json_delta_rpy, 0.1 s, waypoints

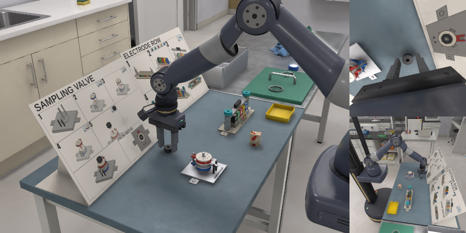R 616 52 26, -1 -1 -100, 99 -13 -1, 42. Base. Camera 73 940 666, 45 -77 -46, -87 -50 -2

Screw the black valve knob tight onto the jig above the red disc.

{"arm": {"position": {"x": 0.2, "y": -0.5, "z": -5.4}, "rotation": {"roll": 0.4, "pitch": -0.4, "yaw": 0.5}}, "base": {"forward": 0.1, "left": -0.2, "turn_left": 0.0}}
